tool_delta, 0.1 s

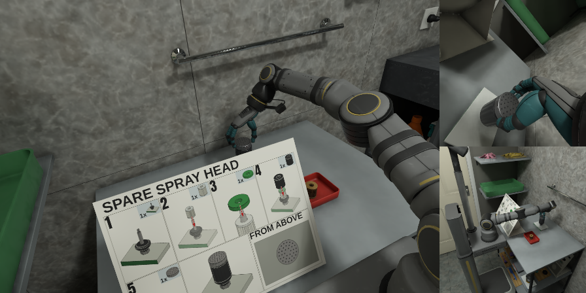R 29 447 689, 0 100 0, -97 0 -24, 51, tips 12 8 104, 18 72 105, 3 72 105. Base. Camera 575, -6 55 83, 99 10 0

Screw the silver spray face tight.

R500500500500500508484t501515498i499488499m500495500 B500500500
